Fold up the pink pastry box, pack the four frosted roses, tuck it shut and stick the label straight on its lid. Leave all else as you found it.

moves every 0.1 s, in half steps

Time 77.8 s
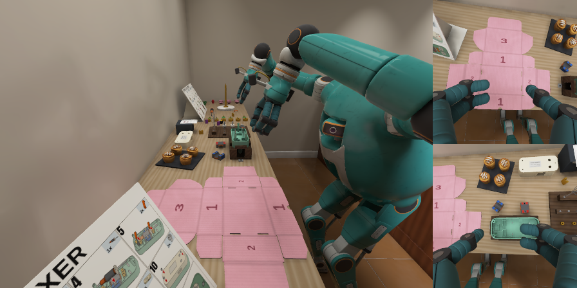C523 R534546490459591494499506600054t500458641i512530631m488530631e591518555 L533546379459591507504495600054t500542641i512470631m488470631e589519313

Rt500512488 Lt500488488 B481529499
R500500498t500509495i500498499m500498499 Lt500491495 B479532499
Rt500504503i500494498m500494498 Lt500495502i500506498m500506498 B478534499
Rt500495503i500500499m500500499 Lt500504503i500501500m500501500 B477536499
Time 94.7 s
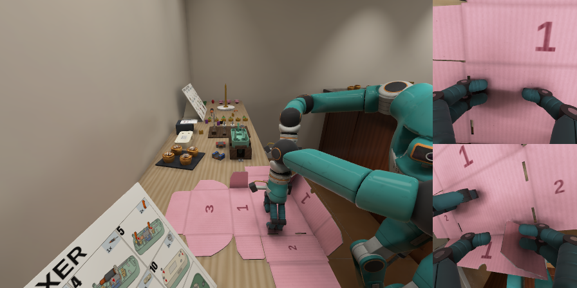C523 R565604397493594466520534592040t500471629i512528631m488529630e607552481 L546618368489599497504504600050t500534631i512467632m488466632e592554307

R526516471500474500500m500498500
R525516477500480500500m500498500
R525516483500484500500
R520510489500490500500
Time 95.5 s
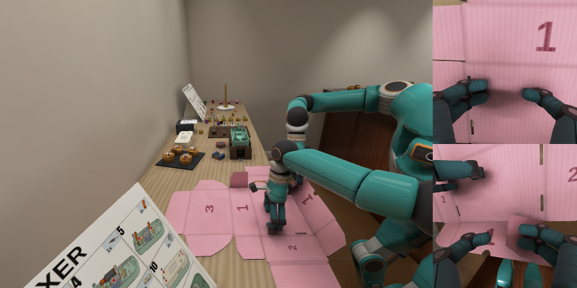C523 R571600395496595469511531594039t500471629i512528631m488526630e606550480 L546618368489599497504504600050t500534631i512467632m488467632e592554307

R506440538510508498500 Lt500503503
R511442536512504497500m500501500
R508462523 Lm500497502
R502488508504500499500
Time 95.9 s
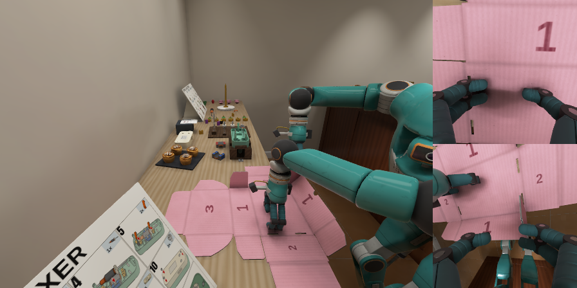C523 R573588402496597475515525596040t500471629i512528631m488528631e608543484 L546618368489599497504504600050t500534631i512467632m488467632e593554307

hold
hold
hold
hold
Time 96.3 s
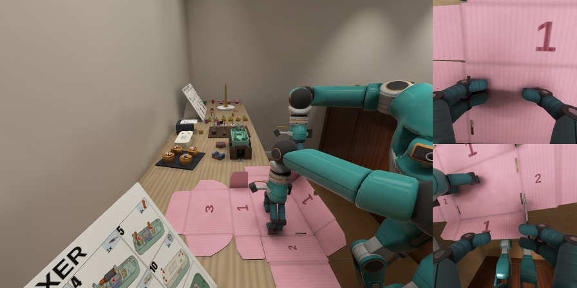C523 R573588402496597476515524596040t500471629i512528631m488528631e607542483 L546618368489599497504504600050t500534630i512467632m488466632e593554307

Rt500499500i500501500m500501500 L503520495t500502503i500501499m500499501
Rt500495501i500505501m500505501 L501500496498500499500t500497500i500503499m500503500
R495502497 L499474494500498498500t500489497i500509498m500510498
R485504491504498501500t500496501i500504501 L492452484t500481493i500514496m500516495
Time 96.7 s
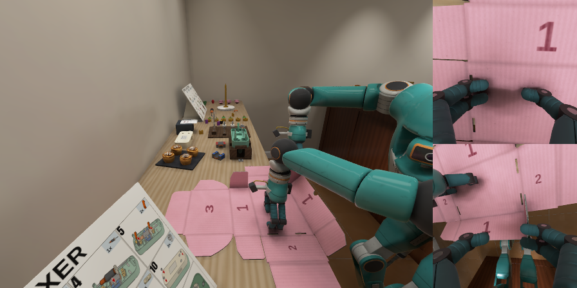C523 R573589402496597476515524596047t500468630i512531631m488531632e607543483 L545616368490599496503504600044t500531630i512470631m488469632e592553307

R471508485511494503500 L482444471504498501500t500480490i500517493m500518492
R464512480514494505500 L480462464t500505502i500497501m500497501
R478508487509496502500 L487484474502500500500i500492503
Lm500490504
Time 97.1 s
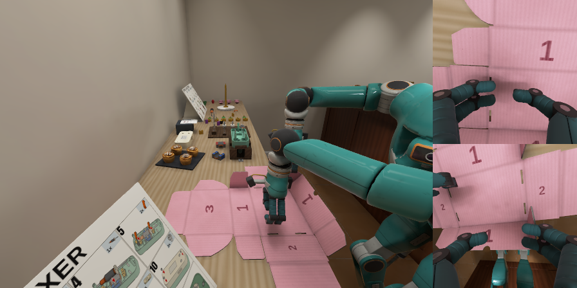C523 R567590399495598483511517598050t500466631i512533632m488532632e603542476 L542607362490599498502502600030t500524628i512476630m488476630e592549302

hold
R500502500
hold
R500500498 L500500498
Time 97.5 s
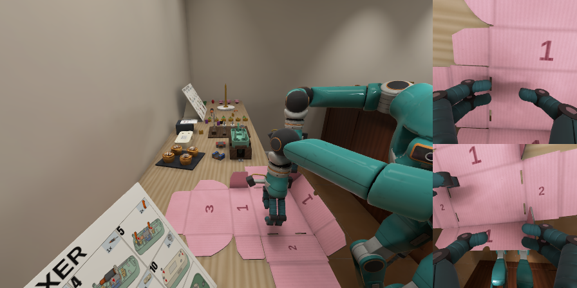C523 R567590399495598483511517598050t500466631i512533632m488533632e603542476 L542607362490599498502502600040t500529630i512472631m488472631e592549302

R485504491507498502500 L492492484502500500500
R464512478516494504500 L480484462506500500500
R442522467522490505500 L469482436510502499500
R430530460526488506500 L461484421512502499500
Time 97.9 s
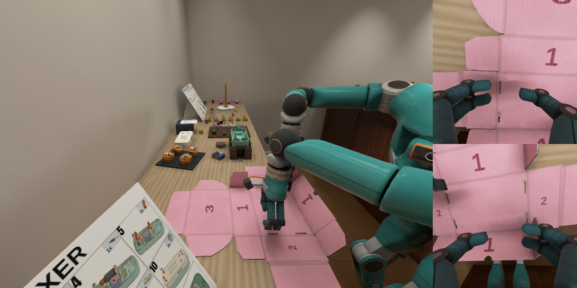C523 R560592395493600493507508599050t500466631i512533632m488533632e598541466 L538604354490599502503498600040t500529630i512472631m488472631e594547296

R440548468522488507500 L458504426513500501500
R462570479514492507500 L456534439513500501500
R482582492507496504500 L461558454510502499500
R493580498 L467566469508502500500
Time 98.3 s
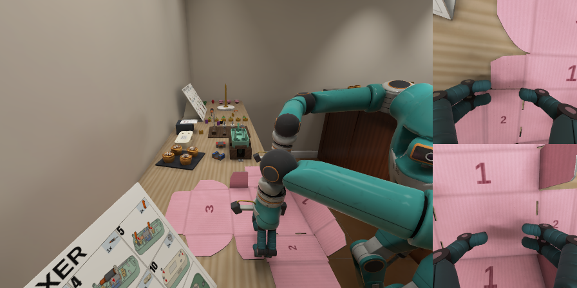C523 R551606391490599505501495600050t500466631i512533632m488533632e595546452 L529610341490599511503489599040t500529630i512472631m488472631e596550291

R498564500 L481558482506500500500
R500544500 L492542492
R502524500 L498522499
R502510500 L500510502
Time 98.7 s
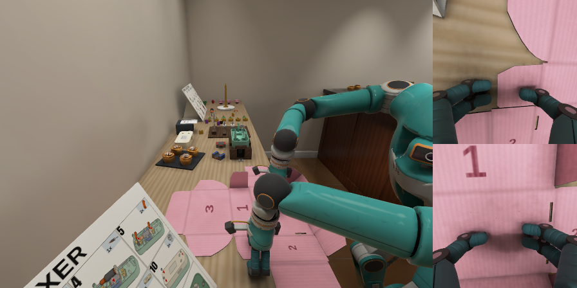C523 R550616391489599505500495600050t500466631i512533632m488533632e595551451 L527618338490599514504486599040t500529630i512472631m488473629e597555292

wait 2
Lm500498503
R498500500
hold
R498504500 Lm500498503
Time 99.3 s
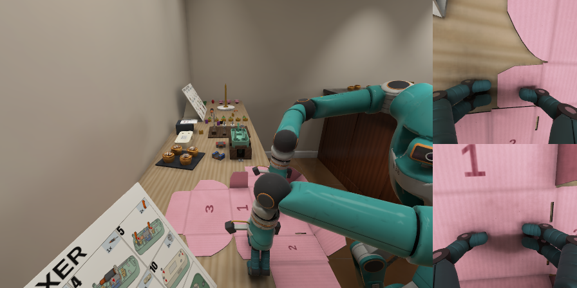C523 R550616391489599505500495600050t500466631i512533632m488533632e595551452 L527618338490599513504487599040t500529630i512472631m488473629e597555292

R500506500 Lm500497503
hold
Lm500497504
Rt500500501
hold
R500506500 L501508504m500496504
R498510500t500499501 L502506510
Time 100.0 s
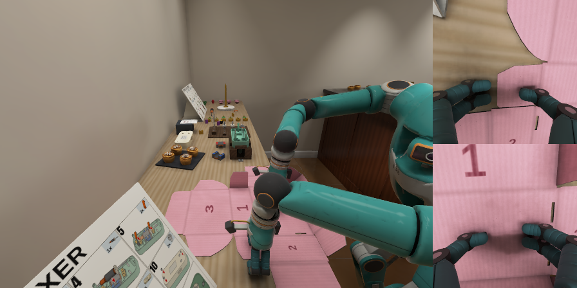C523 R550617391489599504501496600049t500467630i512533632m488533632e595551452 L527618338490599513504487599040t500529630i512472631m488473630e596554292

R498516500 L504504516
R498520500500502500500t500498502 L505504519
R498522500 L503500518
R498522500t500497503m500499502 L501490512m500499502
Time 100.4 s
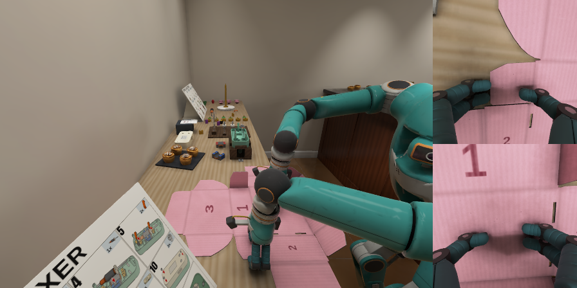C523 R550617390489599504501496600049t500468629i512533632m488534630e596552451 L527617341490599514504487599041t500529630i512472631m488470632e596554293

R499522502 L500482508m500500501
R499522502t500496504 L498472509m500502499
R499522502502502500500m500498503 L499468511m500503498
Rt500495504 L498464517m500503498
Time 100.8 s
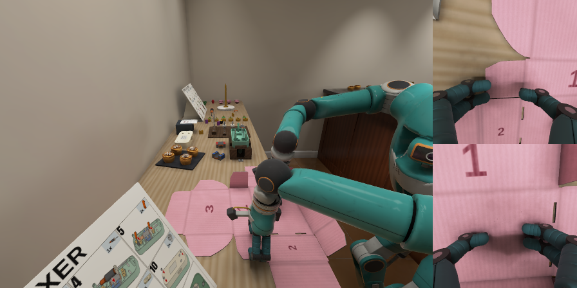C523 R550617390489599504501496600049t500468629i512533632m488534630e595552451 L528612343490599514504486599041t500529630i512472631m488470633e596552293

Rt500495505m500498503 L498462525m500502498
Rm500498503 L498462540500502500500
Rt500494505 L499468552502502500500
Rm500497503 L498486565
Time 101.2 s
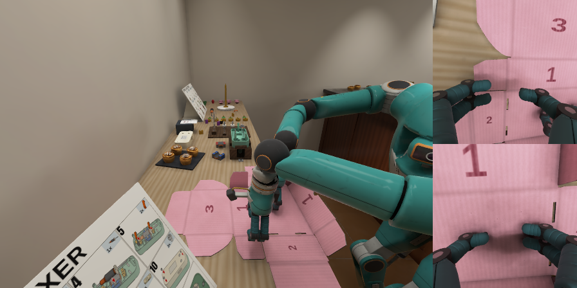C523 R550617390489599504501496600049t500468630i512533632m488534631e595551451 L528604351490598515504486599040t500529630i512472631m488472631e593548298

Rt500493505m500497503 L497508569504500499500
L499524568508500500500
Rt500493505 L499534562510500499500
Rt500493505 L498542548
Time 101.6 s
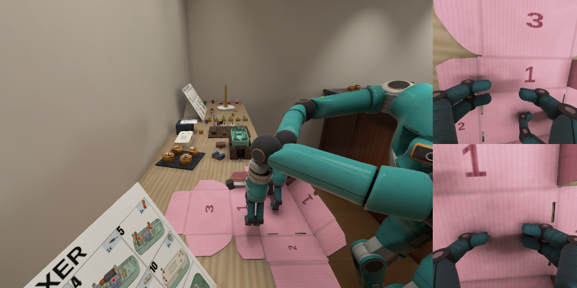C523 R550617390489599504501496600049t500467630i512533632m488533632e595551451 L528607366490598519504481598040t500529630i512472631m488472631e592551307

L496546534
Rt500492504 L497540521502500500500
L499522504
R498526500 L502482475498500499500
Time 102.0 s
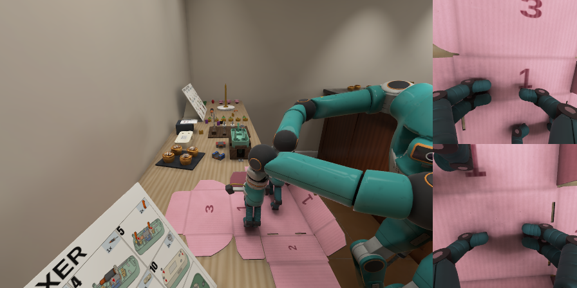C523 R550617390489599504501496600049t500467630i512533632m488533632e595551451 L529615371491597521504480598040t500529630i512472631m488472631e592554312

L508448452497498497500
L521434443499490494500
L537438441500478492500
L556442438504464491500
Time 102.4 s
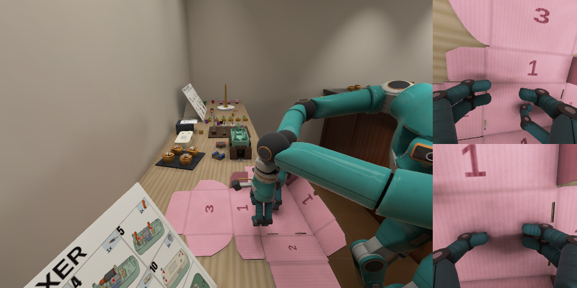C523 R550617391489599504501496600049t500467630i512533632m488533632e595551451 L534602360492598519496481598040t500529630i512472631m488472631e593549298

L575452439508452492500
Rm500499502 L588468447511448493500
L583484460509456496500
Rt500492503 L546496480505476497500
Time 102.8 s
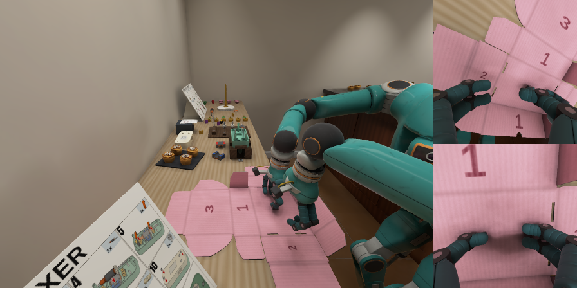C523 R550617391489599504501496600049t500467630i512533632m488533632e595551451 L552594349488597522462475589040t500529630i512472631m488472631e603547276

L511500495
hold
hold
Rm500500503
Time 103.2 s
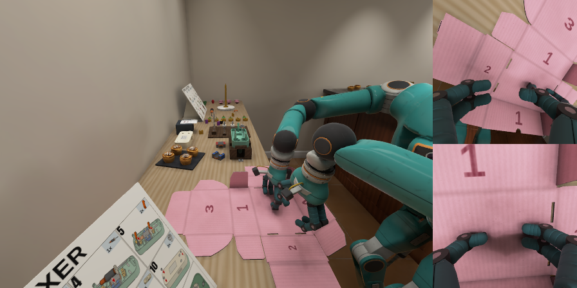C523 R550617391489599504501496600050t500466630i512533632m488532632e595551451 L554594348488597523459475587040t500529630i512472631m488472631e604547275

hold
Rt500493504 L494504500
Rm500501503 L491506498
hold
hold
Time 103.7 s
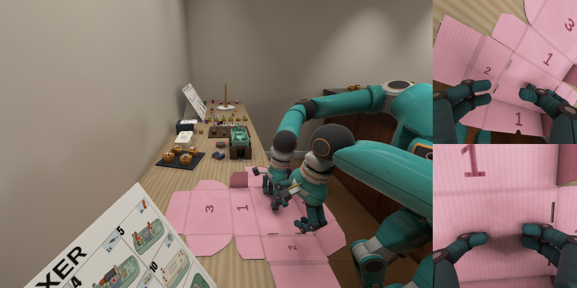C523 R550617391489599504501496600050t500466630i512533632m488533632e595551451 L553594348488597523459475588040t500529630i512472631m488472631e604547275

L498502500
Rm500501503
L522508496502492501500
L565520489505476503500
Rt500494504m500502503 L597530483507466504500
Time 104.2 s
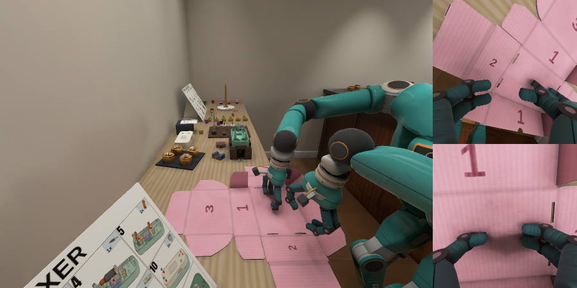C523 R550617391489599504501496600050t500466630i512533632m488533632e595551451 L563597347484596523450472582040t500529630i512472631m488472631e607548270

L606534485510466506500
L600538489510468506500
Rt500493504 L591540491507470504500
L561544495505476503500
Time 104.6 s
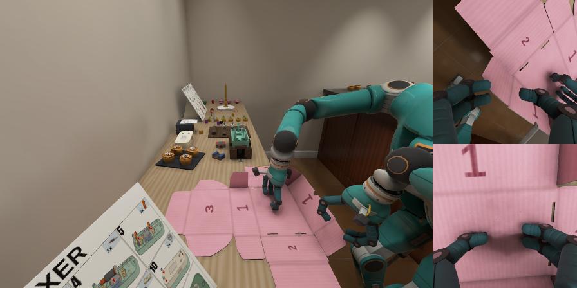C523 R550617390489599504501496600049t500467630i512533632m488533632e595551451 L584604345474593525434464566040t500529630i512472631m488472631e619551259

L520548497504484501500
L481546499502492500500
L452540500
L449518503500504498500
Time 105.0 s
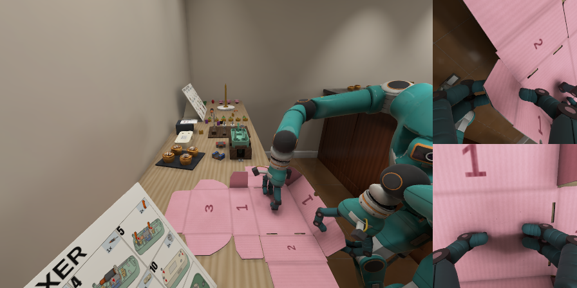C523 R550617390489599504502496600049t500467630i512533632m488533632e595551451 L580612345472593525431463562040t500529630i512472631m488472631e620556259

L455490501500512498500
Rm500502504 L458472507500518498500
L457468511498524499500
L457470519498530499500
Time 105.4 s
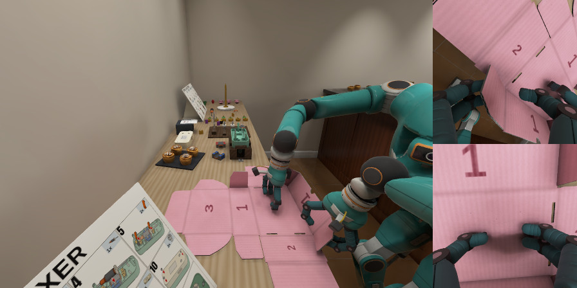C523 R550617390489599505502496600049t500467630i512533632m488533632e595551451 L571607346477594527440465572041t500529630i512471631m488472631e616554262

L460474529500536498500
L468480537500538498500i500502499
Rt500492504 L481486546500538498500
L493494551500538500500i500502499
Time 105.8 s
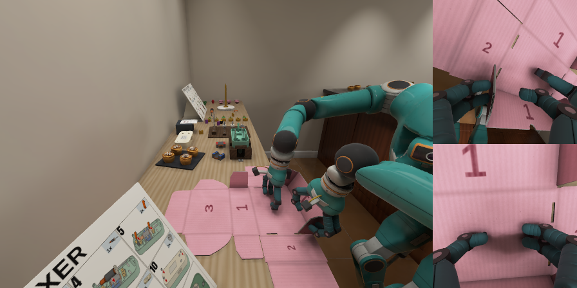C523 R550617390489599505502495600049t500467630i512533632m488533632e595551451 L566603355487594532463466586041t500529630i512472631m488471631e609553269

L506504554500538500500i500501500
L515512552500538500500i500499500
L520518546500536500500i500499500
L522520538500532500500m500502500
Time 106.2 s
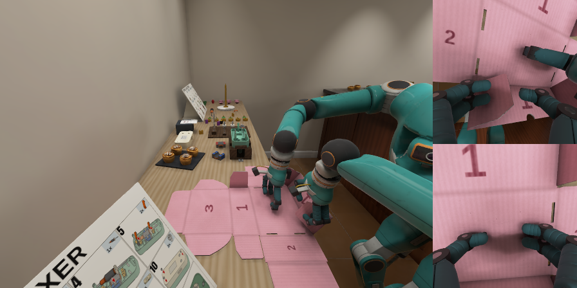C523 R550617391489599505502495600049t500467630i512533632m488533632e595551451 L570605366495594534488466593041t500529630i512472631m488471631e604555277

L521520528500526500500
L520520522500520500500
L520520515500516500500
L515516511501510498500
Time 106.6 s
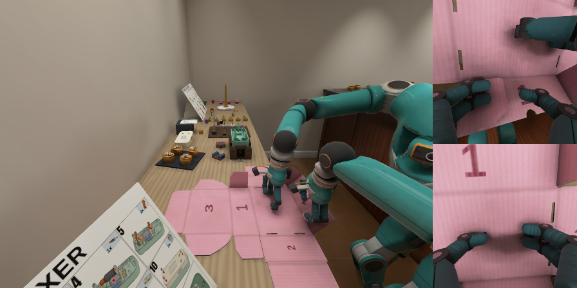C523 R550617391489599505502495600049t500466630i512533632m488533632e595551451 L575609370500594534502466594040t500529630i512472631m488473630e603558281

L505510505
Rt500492503 L500506500500500500500
L498504499
hold
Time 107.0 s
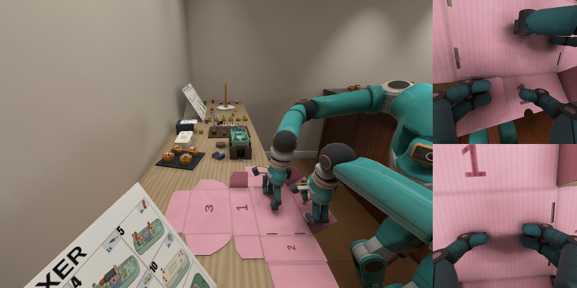C523 R550617391489599505502495600050t500466630i512533632m488533632e595551451 L576609370501594534503466594040t500529630i512472631m488473630e603559281

L497494495500496500500t500498499i500501500
Rm500503503 L494472485498488499500t500495498i500504499m500504499
L495450472494482500500t500489495i500509497m500508497
L502440467492482500500t500485493i500513495m500513495
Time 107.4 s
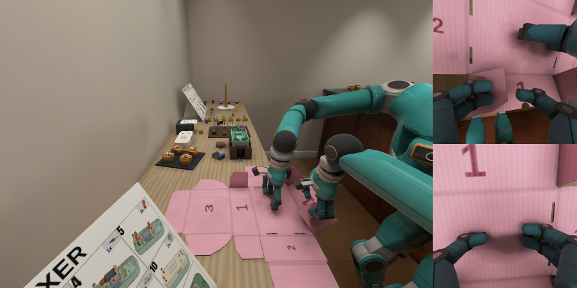C523 R550617391489599505502495600050t500466630i512533632m488533632e595551451 L575602366498595531494469595027t500522627i512477629m488478629e603555279

Rt500493504m500504504 L507438463490488501500t500488495
L502442460486496502500t500506504i500497503m500496503
R500526500500500502500 L486448460481502505500i500493504
R500526500501500504500 L454460464474508513500
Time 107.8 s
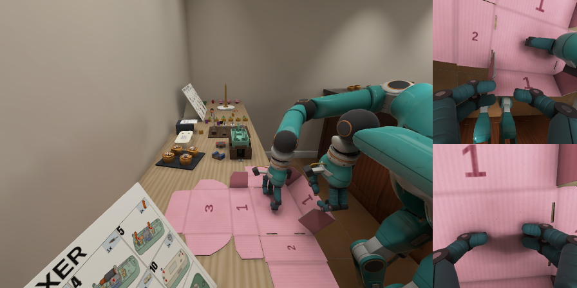C523 R550617390488599505502495600050t500466630i512533632m488533632e595551451 L574590357493598519493480598028t500523629i512478630m488478630e603545276

R500524500501500506500 L422474468472512520500
R500524500501500506500 L405486475473512517500
R500526500501500506500 L400496482478510512500
R500526500500500508500 L399508491487506505500
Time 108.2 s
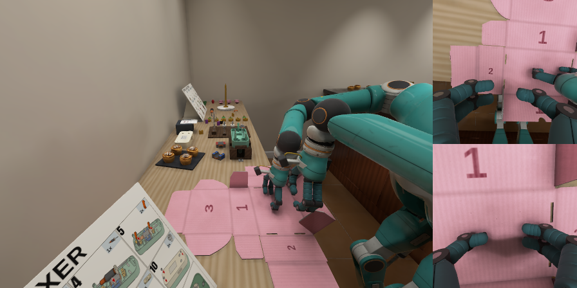C523 R550617390484599506502494600050t500466630i512533632m488533632e595551452 L556587352484599504501496600032t500525630i512476630m488476631e598540283

R500526500500500508500 L396520498492502502500
R500526500502500508500 L393530503497502497500
R500526500502500508500 L396532506500500494500
R500526500502500508500t500493504 L407532507500500494500
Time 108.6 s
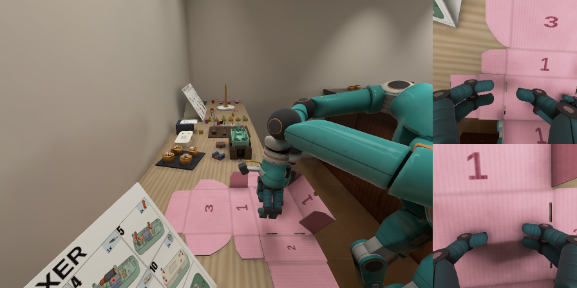C523 R550616390477597507503493600050t500466630i512533632m488533632e596551453 L532592352487599500502500600032t500525630i512476630m488476631e593541297

R500526500500500508500 L417530507500500494500
L437524506
hold
L490506501
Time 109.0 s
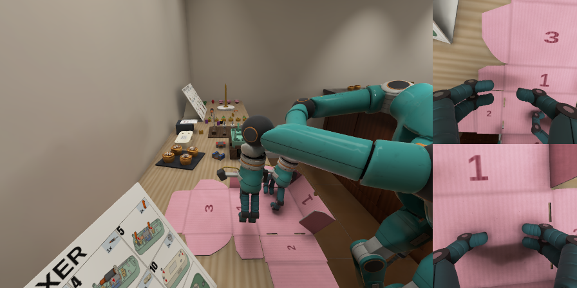C523 R550616390474596507503493600050t500466630i512533632m488533632e596551454 L522595353490599500503500600032t500525630i512476630m488476631e590541311

hold
R500526500500500500500
hold
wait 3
L500504500
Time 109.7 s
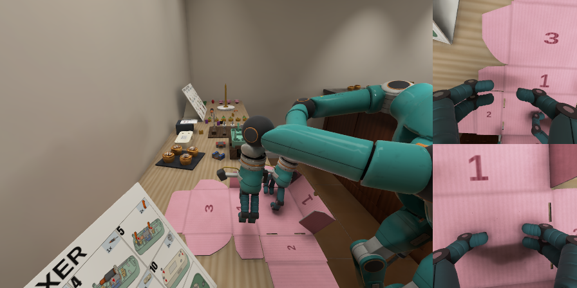C523 R550616390474596507503493600050t500466630i512533632m488534632e596551454 L522595353489599500503500600032t500525630i512476630m488476631e590541311

hold
Rm500503504
hold
hold
L502524467508502498500t500504500i500496500m500496500
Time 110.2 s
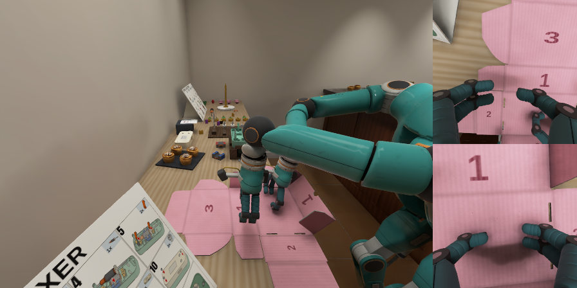C523 R550616390474596507503493600050t500466630i512533632m488534632e596551454 L522596353489599500503500600032t500525630i512476630m488476631e590541311

L507546432516502498500
Rm500503504 L510560417518502499500t500503500i500496500m500496500
L509560430516504500500
L506568459510502499500
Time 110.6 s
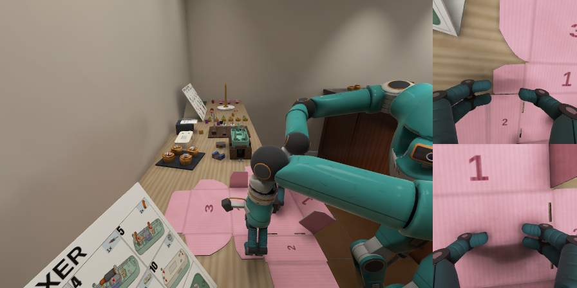C523 R550616390474596507503493600050t500467630i512533632m488534632e596551454 L525607339490599512505488599040t500529630i512472630m488472631e595549293

Rm500502504 L502570483
Rt500492503 L499560496
L496540499
L496522499
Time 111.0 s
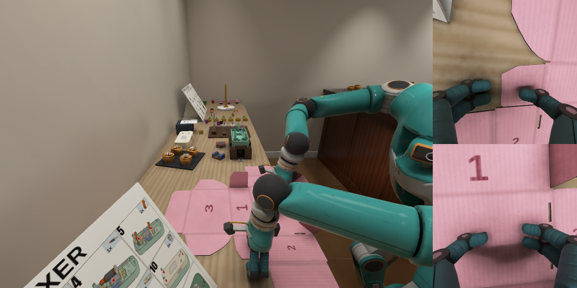C523 R550616390474596507503493600050t500466630i512533632m488533632e596551454 L526618337490598514505486599040t500529630i512472630m488473630e596554292

hold
hold
Lm500498502
L499508502m500498503
Rt500493503 L500508506m500497503
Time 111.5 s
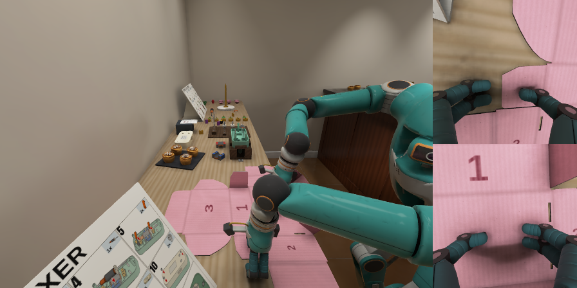C523 R550616390474596507503493600050t500466630i512533632m488533632e596551454 L525618337490599514505487599040t500529629i512472630m488473629e596554293

L501508512
L502508516m500498503
L503508518
Rt500494503 L501508518m500499503
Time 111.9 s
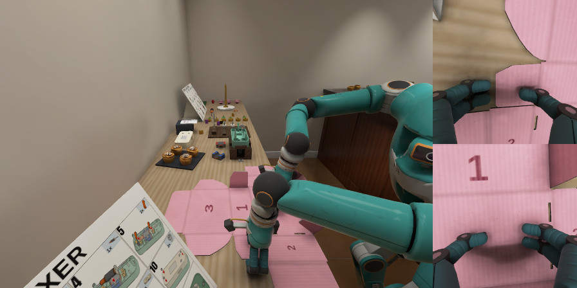C523 R550616390474596507503493600050t500466630i512533632m488533632e596551453 L526618340490599513505487599041t500529630i512472630m488471630e596554293

L501508518m500499503
L502506516
L502502514
L501496510
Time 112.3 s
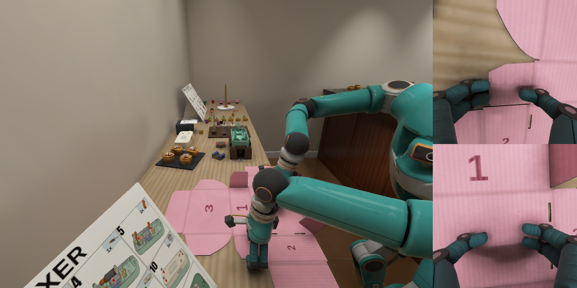C523 R550616390474596507503493600050t500466630i512533632m488533632e596551453 L526617342490599513505487599042t500529630i512471631m488470632e596554295

L501488510
L499478511m500502501
Rt500494504 L499472511m500504499
L498470515m500506498
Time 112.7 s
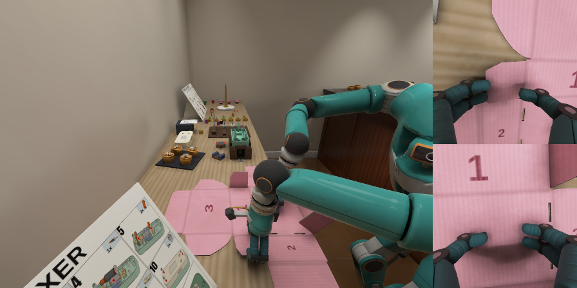C523 R550616390474596507503493600050t500466630i512533632m488533632e596551453 L527613343490599514505487599043t500529630i512471630m488467634e595552294

L499472519m500507497
L498482515m500509496
L499494511m500511496
Lm500511496
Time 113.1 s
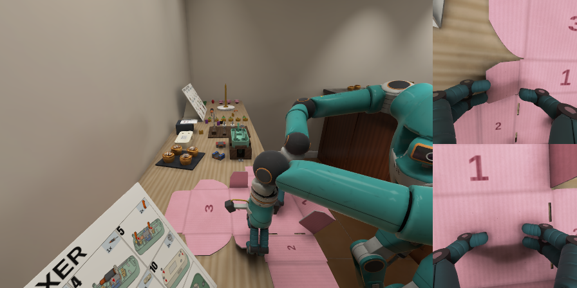C523 R550616390474596507503493600050t500467630i512533632m488534632e596551453 L527609345490599513505487599043t500529630i512471630m488467632e595550295

Lm500511496
Lm500512496
Rm500501503 Lm500512496
L498504509502498500500m500512496
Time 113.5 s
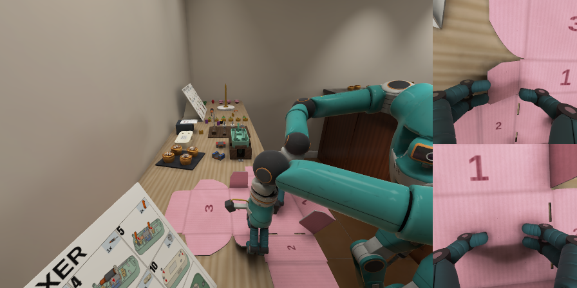C523 R550616390474596507503493600050t500467630i512533632m488534632e596551453 L527609345490599513505487599042t500529630i512471630m488469630e595550295

Rt500493503 L496500509503486497500m500512497
L494498510505474495500m500512497
L493496512504468493500m500512498
L493496514504466493500
